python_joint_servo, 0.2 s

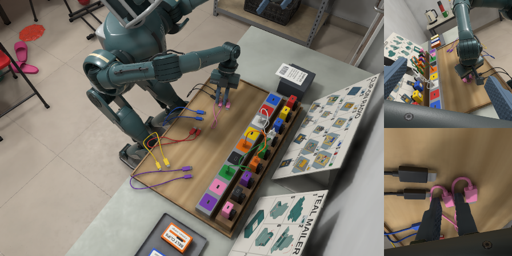R joints 120 -6 -117 81 -67 93 -29, 443 -1 27, 13 -44 -89, 97 26 1, 20. L joints 110 58 -86 61 -11 96 -105, 477 287 305, -7 -98 -19, -77 18 -61, 110. Torso joints 205. Base. Camera 774 -768 1081, -29 47 -84, 85 53 0
right.servo_j([2.101, -0.111, -2.035, 1.417, -1.177, 1.616, -0.514])
right.gripper.move(0.020)
left.servo_j([1.925, 1.020, -1.496, 1.061, -0.187, 1.679, -1.836])
left.gripper.move(0.110)
torso.move(0.205)
base.move(0.000, 0.000, 0.000)

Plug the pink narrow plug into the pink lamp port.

right.servo_j([2.100, -0.111, -2.037, 1.419, -1.178, 1.613, -0.511])
right.gripper.move(0.010)
